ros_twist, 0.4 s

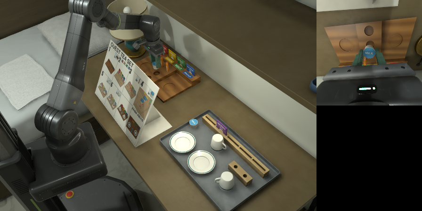R 568 309 103, 0 0 -100, -20 98 0, 36. Base. Camera 187 -904 1126, 20 66 -72, 92 -38 -10

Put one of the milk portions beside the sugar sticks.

twist: {linear: {x: -0.002, y: 0.014, z: -0.062}, angular: {x: 0.00, y: 0.00, z: 0.00}}
gripper: {position: 0.031}
cmd_vel: {linear: {x: 0.000, y: 0.000}, angular: {z: 0.000}}
